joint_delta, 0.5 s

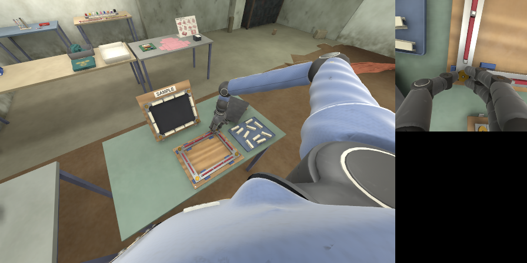R joints 82 59 -111 103 -62 -9 29, 659 -427 50, 0 3 -100, -22 97 3, 11, tips 0 -17 176, 15 16 177, -15 18 177. Torso joints 914. Base. Camera 126 -39 871, 56 -23 -80, -39 -92 0

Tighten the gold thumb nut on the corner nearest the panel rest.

R487502519503496487720489t500535479i500472486m500469485
